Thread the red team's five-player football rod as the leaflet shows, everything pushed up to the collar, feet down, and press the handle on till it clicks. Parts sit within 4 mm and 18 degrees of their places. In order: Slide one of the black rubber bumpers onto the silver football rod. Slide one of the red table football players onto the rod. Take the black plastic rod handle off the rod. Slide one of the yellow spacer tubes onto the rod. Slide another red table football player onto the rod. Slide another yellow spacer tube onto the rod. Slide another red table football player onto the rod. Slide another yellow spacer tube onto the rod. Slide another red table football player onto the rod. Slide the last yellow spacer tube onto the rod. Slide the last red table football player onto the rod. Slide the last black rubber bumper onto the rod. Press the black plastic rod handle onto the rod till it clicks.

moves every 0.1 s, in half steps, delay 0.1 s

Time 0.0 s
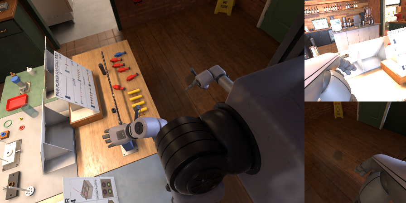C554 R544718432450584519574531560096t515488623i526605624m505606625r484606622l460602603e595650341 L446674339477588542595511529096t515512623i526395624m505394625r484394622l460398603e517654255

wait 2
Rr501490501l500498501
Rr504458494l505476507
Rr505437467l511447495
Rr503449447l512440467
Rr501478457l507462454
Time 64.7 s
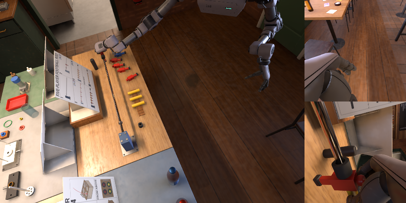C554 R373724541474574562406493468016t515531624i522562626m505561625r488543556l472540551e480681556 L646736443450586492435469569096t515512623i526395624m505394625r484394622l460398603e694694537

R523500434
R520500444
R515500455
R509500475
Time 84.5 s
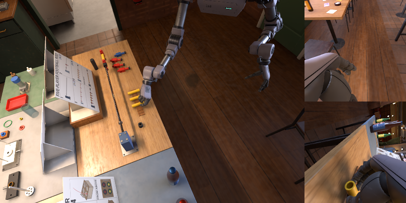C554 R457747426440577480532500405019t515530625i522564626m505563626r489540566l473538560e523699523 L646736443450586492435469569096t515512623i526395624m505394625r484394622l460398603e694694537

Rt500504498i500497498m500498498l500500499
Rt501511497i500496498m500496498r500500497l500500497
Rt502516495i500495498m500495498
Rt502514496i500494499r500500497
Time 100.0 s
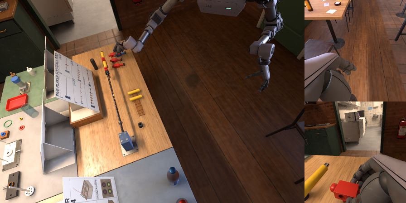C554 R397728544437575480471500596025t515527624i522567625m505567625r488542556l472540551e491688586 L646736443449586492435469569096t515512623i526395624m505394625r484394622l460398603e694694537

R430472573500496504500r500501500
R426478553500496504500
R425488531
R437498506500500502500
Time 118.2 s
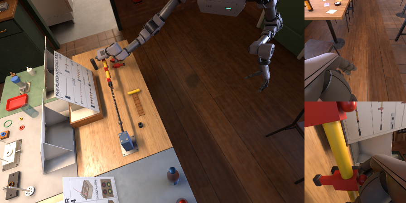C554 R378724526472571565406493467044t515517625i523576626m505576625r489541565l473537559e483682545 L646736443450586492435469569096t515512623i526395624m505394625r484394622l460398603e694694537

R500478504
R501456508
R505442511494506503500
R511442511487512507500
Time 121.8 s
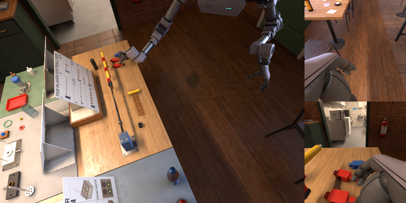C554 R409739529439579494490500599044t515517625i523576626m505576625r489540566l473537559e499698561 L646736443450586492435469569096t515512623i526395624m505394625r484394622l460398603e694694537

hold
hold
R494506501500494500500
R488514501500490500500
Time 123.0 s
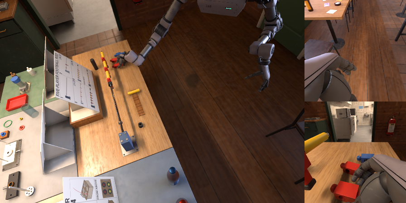C554 R403747528440579489482500598044t515517625i523576626m505576625r489540566l473537559e498698558 L646736443450586492435469569096t515512623i526395624m505394625r484394622l460398603e694694537

Rt500504500i500496500m500497500
Rt500508500i499493500m500493500
Rt500511500i499490500m500490500
Rt500505500i499494500m500495500
Rt500504500i500495500m500495500
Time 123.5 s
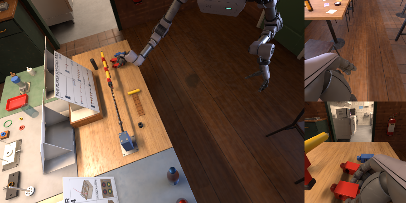C554 R403747528440579489482500598028t515525625i522568626m505569625r489540566l473537559e498698558 L646736443450586492435469569096t515512623i526395624m505394625r484394622l460398603e694694537

Rt500504499i500497499m500498499
Rt501511497i500495498m500496498r500501498l500501498
Rt501517495i499492498m500494498r500500497l500500497
R506492501t501518495i499492498m500493498r500500497
R518476502t501511497i499493498m500494498r500500497l500500498
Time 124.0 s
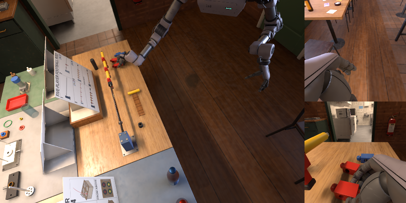C554 R403748528440579489482500598026t515527624i522567625m505568625r489540564l473538558e498698558 L647736443450586492435469569096t515512623i526395624m505394625r484394622l460398603e694694537

R519460516r500500497l500500498
R507444535500496502500t502512497r500500497l500500498
R483440553500494504500t502515496i499493498m500493498r500501497l500500498
R457448566497492506500t502517496i499492498r500501497l500501498
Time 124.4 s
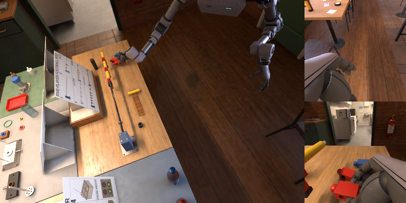C554 R406740531439579488481500598026t515526624i522567625m505567625r489540560l473538555e498697568 L647736443450586492435469569096t515512623i526395624m505394625r484394622l460398603e694694537

R441458570497490508500t502515496i499493498m500494498l500501498
R439460572499490508500t502512497i500494499m500495498r500501498l500501498
R437460572499490506500i499493499
R437460568497490506500r500501499l500501499
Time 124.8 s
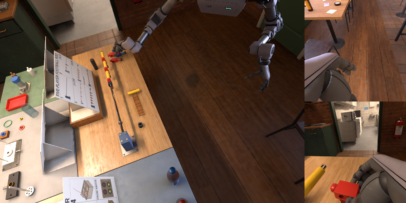C554 R395730546436575483475500597025t515527624i522567625m505567625r488541557l473539552e489686587 L647736443449586492435469569096t515512623i526395624m505394625r484394622l460398603e694694537

R434466558497490506500r500501499l500501499
R432480535500494504500t501514496i499492498m500494498
R435492512500496504500t501516496i499491498m500493498l500501499
R448502493t501517495i499491497
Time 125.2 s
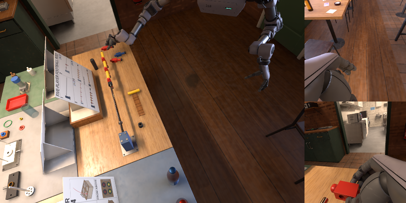C554 R378723558434572478468500595025t515527624i522567626m505567625r488543556l472540551e481674593 L646736443449586492435469569096t515512623i526395624m505394625r484394622l460398603e694694537

R469506489500500500500
Rm500492497
Rt502514497i499492498m500493498
Rt502511497i499494498m500495498
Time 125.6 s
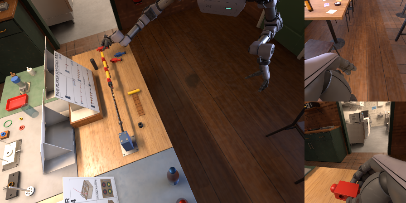C554 R373723557435572477468500595025t515527624i522567625m505567625r488543556l472540551e481677587 L646736443450586492435469569096t515512623i526395624m505394625r484394622l460398603e694694537

hold
hold
hold
R500500498
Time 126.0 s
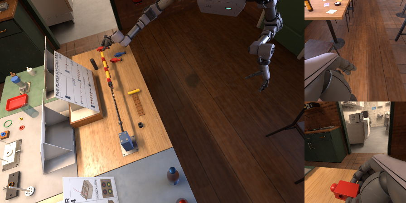C554 R373723557434572477468500595026t515527624i522567625m505567625r488543556l472540551e481677587 L646736443450586492435469569096t515512623i526395624m505394625r484394622l460398603e694694537

hold
hold
hold
R505502490
R510504479
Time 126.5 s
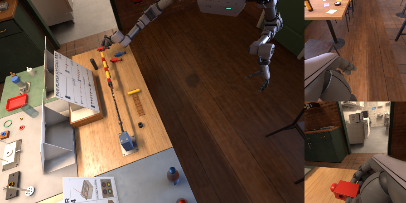C554 R373723557434572478468500595026t515527624i522567625m505567625r488543556l472540551e481677587 L646736443450586492435469569096t515512623i526395624m505394625r484394622l460398603e694694537

R510504477
R508502479500502500500
R511500471
R514500459
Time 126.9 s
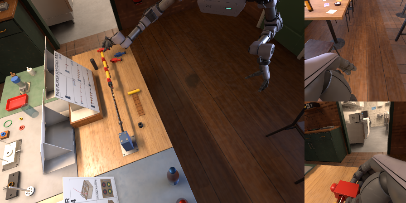C554 R375724552434572478469500595026t515527624i522567625m505567625r488543556l472540551e482681582 L646736443450586492435469569096t515512623i526395624m505394625r484394622l460398603e694694537

R514500459
R511500467
R506500480
hold
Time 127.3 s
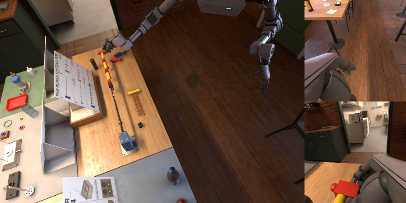C554 R378724544434572478469500595026t515527624i522567625m505567625r488543556l472540551e483683578 L647736443450586492435469569096t515512623i526395624m505394625r484394622l460398603e694694537

Rt501513497i499491498m500493498
Rt501514497i499490498
Rt501511497i499492498m500494498
Rt500503499i500497499m500498499
Rt500499500i500500499m500500499
Rt500499500i500501500m500501500
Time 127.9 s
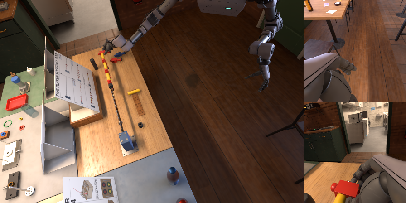C554 R378724544434572479469500595027t515527624i522568625m505568625r488543556l472540551e484684577 L647736443450586492435469569096t515512623i526395624m505394625r484394622l460398603e694694537

Rt500499500i500501500m500501500
Rt500499500i500501500m500501500
R498500500t500497500i500503500m500503500
Rt500495500i500504500m500504500
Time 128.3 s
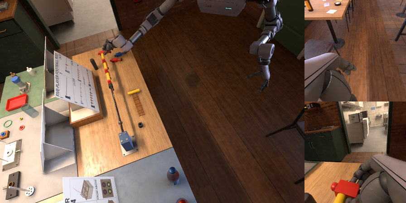C554 R378724543434572478469500595030t515525624i523571625m505570625r488543556l472540551e484684577 L647736443450586492435469569096t515512623i526395624m505394625r484394622l460398603e694694537

Rt501495500m500503500
Rt501496500i500501500m500501500
R502500502t501497500i500499500
R519494508
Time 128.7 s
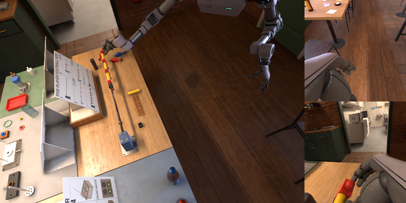C554 R378724544434572478469500595038t515521624i523574625m505573625r488543556l472540551e484684577 L647736443450586492435469569096t515512623i526395624m505394625r484394622l460398603e694694537

R541490512500498500500t501500500
R561488510506492503500t500501500r500498504l500498503
R570490501512486503500i500501500r500497506l500499504
R558496484520478506500r500498508l500499504
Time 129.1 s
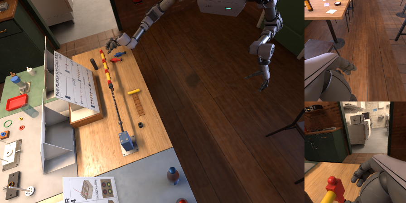C554 R388722545434572478465497594038t516520624i523573625m505573625r488541558l472539552e485681588 L646736443450586492435469569096t515512623i526395624m505394625r484394622l460398603e694694537

R537502470523472508500l500499505
R528506461523472508500t499499500r500500504l500499504
R528506461523472508500l500499504
R528506463523470508500
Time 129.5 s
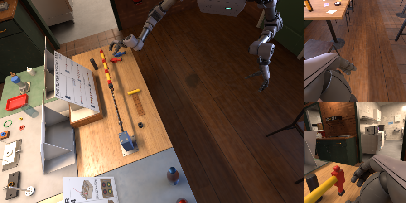C554 R396722539434572477448480583039t515520624i523574625m505573625r489540565l473538558e490684592 L646736443450586492435469569096t515512623i526395624m505394625r484394622l460398603e694694537

R528506463523470508500r500500501
R528506463523470508500
R528506461523470508500
R528506463523472508500
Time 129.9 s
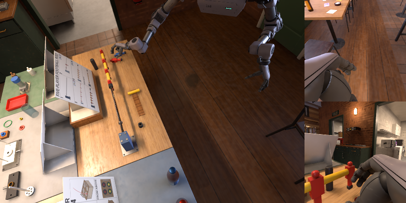C554 R403723529436573476432460562039t515520624i523574625m505573625r489540566l473538559e497690592 L646736443450586492435469569096t515512623i526395624m505394625r484394622l460398603e694694537

R528506463523472508500
R528506463523470508500
R528506463521470508500
R526504464521472508500
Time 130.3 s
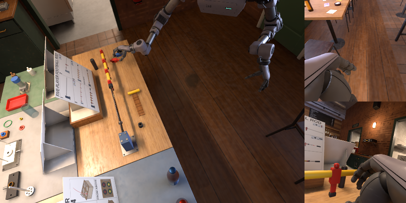C554 R409725521436573475424447538039t515520624i523574625m505573625r489540566l473538559e501693592 L646736443450586492435469569096t515512623i526395624m505394625r484394622l460398603e694694537

R528504463523470508500
R528506463523470508500
R528506463523472508500
R528506463523472508500
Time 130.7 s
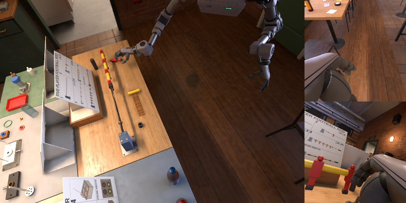C554 R414726514437574475422438514039t515520624i523574625m505573625r489540566l473538559e504695592 L646736443450586492435469569096t515512623i526395624m505394625r484394622l460398603e694694537

R526504462523470506500
R526504462523470506500
R528504461523470508500m500501500
R530506461523470508500
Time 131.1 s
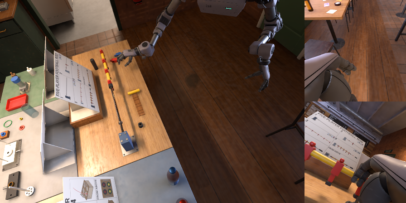C554 R421727504438575475427434482039t515520624i523574625m505573625r489540566l473538559e507697592 L646736443450586492435469569096t515512623i526395624m505394625r484394622l460398603e694694537

R528506463523470508500
R526504462521472508500
R526504462521472506500
R528504463523470506500
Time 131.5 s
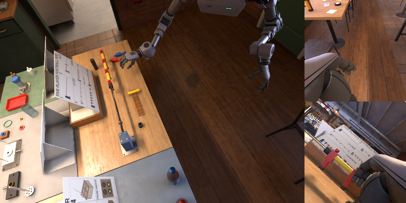C554 R427728496439576475438436456040t515520624i523574625m505574625r489540566l473538559e508698590 L646736443450586492435469569096t515512623i526395624m505394625r484394622l460398603e694694537

R528504463523470508500
R528504463523472508500
R528506461523472506500
R528506461523470506500
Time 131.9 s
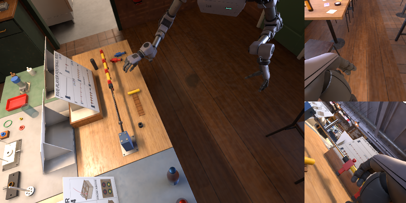C554 R433729488440577476453443433040t515520624i523574625m505574625r489540566l473538559e511701587 L646736443450586492435469569096t515512623i526395624m505394625r484394622l460398603e694694537

R528504461523470508500
R528504463523470508500
R526504464525472509500
R528504463525472509500
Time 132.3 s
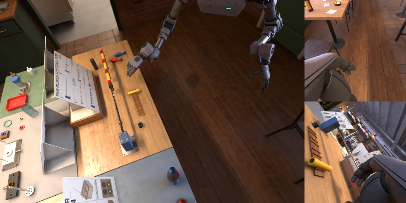C554 R438730480441577476471452417040t515520624i523574625m505574625r489540566l473538559e514703582 L647736443450586492435469569096t515512623i526395624m505394625r484394622l460398603e694694537

R528506461523472508500
R528506463525470509500
R528504463525470509500
R528504463523470508500
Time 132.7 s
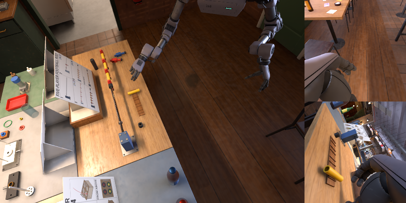C554 R444731472441578478493468406040t515520624i523574625m505574625r489540566l473538559e516706574 L647736443450586492435469569096t515512623i526395624m505394625r484394622l460398603e694694537

R528506461523470508500
R528504461525472509500
R526504462525472507500
R524508462523472506500
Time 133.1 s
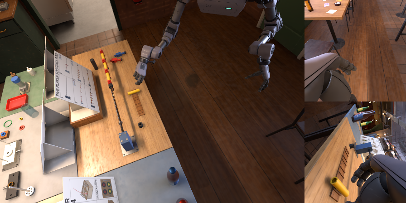C554 R451733462441578479518488402040t515520624i523574625m505574625r489540566l473538559e518707562 L647736443450586492435469569096t515512623i526395624m505394625r484394622l460398603e694694537

R518516466521474506500
R507526473516482506500
R492532483508492503500
R491524493
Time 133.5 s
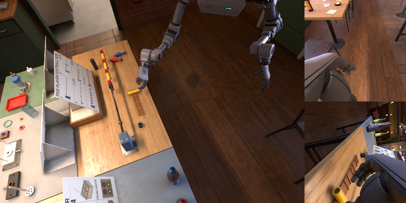C554 R453738456440578480531500405040t515520624i523574625m505574625r489540566l473538559e518707553 L647736443450586492435469569096t515512623i526395624m505394625r484394622l460398603e694694537

hold
hold
hold
R494510497500498500500
R486520497
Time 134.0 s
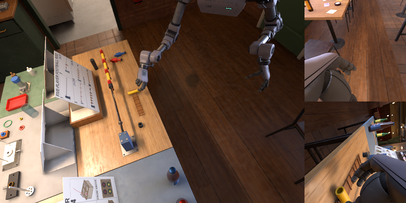C554 R452739456441578480532500405040t515520624i523574625m505574625r489540566l473538559e517706552 L647736443450586492435469569096t515512623i526395624m505394625r484394622l460398603e694694537

R482526494
R482528494
R486526495
R490522497
